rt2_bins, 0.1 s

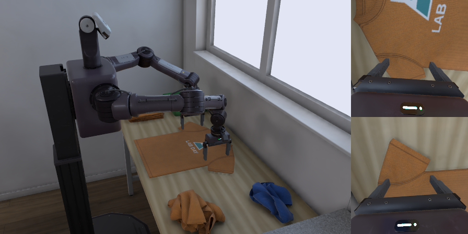R 568 -172 47, 0 0 -100, -100 4 0, 110. L 586 154 47, 0 0 -100, -100 4 0, 110. Base. Camera -69 -1258 892, 32 83 -45, 93 -37 -1

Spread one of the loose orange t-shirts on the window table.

0 136 128 127 128 128 128 58 136 129 127 128 128 128 58 128 128 128
